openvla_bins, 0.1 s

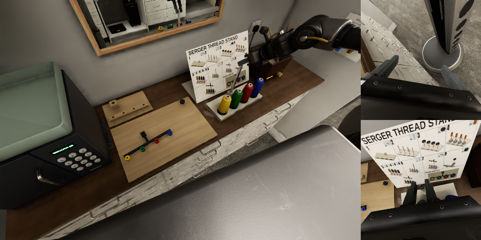R 303 -282 734, -34 -5 94, 85 -44 29, 22. L -214 451 556, 65 26 72, -39 92 1, 110. Base. Head -22 57. Camera 1621, 0 -54 -84

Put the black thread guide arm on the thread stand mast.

123 123 116 126 129 127 50 128 128 128 128 128 128 255 128 128 128 128 128
